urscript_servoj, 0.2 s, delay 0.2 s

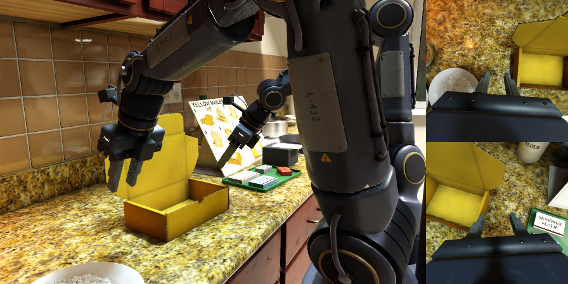R joints -53 10 -39 119 -33 25 21, 471 -140 120, 57 11 -81, 27 -96 7, 57. L joints -6 8 3 104 -28 47 14, 488 217 151, 42 -4 -91, -10 -99 0, 32. Torso joints 499. Base. Camera 5 635 341, 54 -82 -19, -84 -54 -2
servoj([-0.9295, 0.1828, -0.6736, 2.0832, -0.5844, 0.4289, 0.3646]) # right
rq_move(122) # right
servoj([-0.1015, 0.1467, 0.0581, 1.8200, -0.4817, 0.8284, 0.2431]) # left
rq_move(180) # left
set_torso([0.499])
set_base([0.000, 0.000, 0.0000])

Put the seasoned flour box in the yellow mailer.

servoj([-0.5975, 0.1038, -0.5360, 1.9951, -0.1592, 0.5996, -0.5062]) # right
rq_move(106) # right
servoj([-0.0545, 0.1473, 0.0445, 1.7264, -0.4059, 0.9707, 0.1124]) # left
rq_move(224) # left
